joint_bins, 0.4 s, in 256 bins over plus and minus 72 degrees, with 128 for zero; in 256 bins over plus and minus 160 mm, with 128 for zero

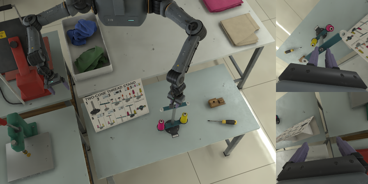R joints 59 71 -61 99 -75 1 -80, 484 -388 343, 17 28 -94, 27 -94 -23, 94. L joints 107 40 -127 78 -67 18 -84, 568 354 350, -1 -1 -100, -52 -85 1, 25. Torso joints 547. Base. Camera 1384 242 1899, -50 -7 -86, -6 100 -4

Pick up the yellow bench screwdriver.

128 128 128 128 128 128 128 255 139 135 131 136 118 126 137 68 128 128 128 128
